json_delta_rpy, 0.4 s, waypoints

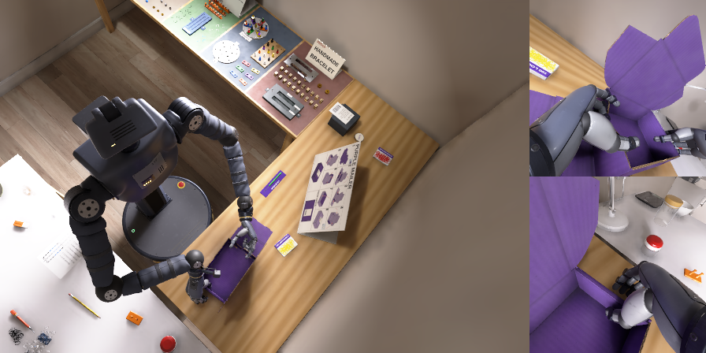R 519 -163 48, 31 19 -93, 34 -94 -8, 33, tips 15 22 124, 21 69 125, 4 70 125, -12 70 122, -28 73 109. L 507 56 66, 14 -98 -13, -99 -14 -1, 45, tips 27 -6 125, 20 -88 126, 6 -43 72, -10 -41 64, -21 -39 58. Base. Camera 630 -170 1683, -16 33 -93, 75 65 10

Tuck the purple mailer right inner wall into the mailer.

{"right": {"position": {"x": 10.6, "y": 0.0, "z": 6.8}, "rotation": {"roll": -14.8, "pitch": 0.0, "yaw": 9.8}, "grip": 0.43, "thumb": {"thumb_x": 0.0, "thumb_y": -3.9, "thumb_z": 0.0}, "index": {"index_x": -0.2, "index_y": 6.4, "index_z": 0.2}, "middle": {"middle_x": 0.0, "middle_y": 6.1, "middle_z": 0.1}, "ring": {"ring_x": -0.1, "ring_y": 6.4, "ring_z": -0.3}, "little": {"little_x": 0.7, "little_y": 5.9, "little_z": 0.0}}, "left": {"position": {"x": -0.1, "y": 3.7, "z": -14.2}, "rotation": {"roll": 0.1, "pitch": 1.0, "yaw": 0.4}, "grip": 0.50, "thumb": {"thumb_x": -11.5, "thumb_y": 1.5, "thumb_z": -0.2}, "index": {"index_x": -5.0, "index_y": -3.3, "index_z": -0.9}, "middle": {"middle_x": 0.0, "middle_y": -0.1, "middle_z": 0.4}, "ring": {"ring_x": -0.1, "ring_y": 0.0, "ring_z": -0.7}, "little": {"little_x": -0.5, "little_y": -0.1, "little_z": -0.8}}, "base": {"forward": -0.6, "left": 0.0, "turn_left": 0.0}}
